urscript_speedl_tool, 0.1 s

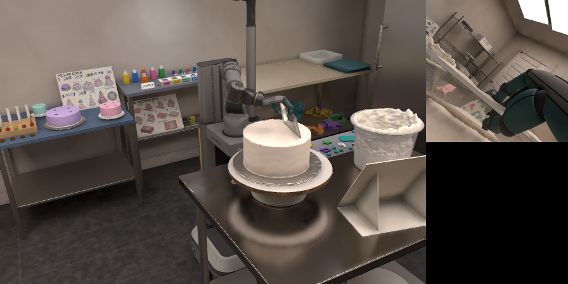R 267 572 1461, 59 80 -10, 78 -60 -20, 0, tips 9 26 105, 18 37 100, 3 40 101. Base. Camera 895, -2 42 91, 100 4 0

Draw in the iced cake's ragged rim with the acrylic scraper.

speedl(in_tool([0.231, 0.158, 0.089, 0.31, -0.19, 0.23]), a=5)
rq_move(255)
set_thumb([0.000, 0.000, 0.000])
set_index([0.000, 0.000, 0.000])
set_middle([0.000, 0.000, 0.000])
set_base([0.000, 0.000, 0.00])
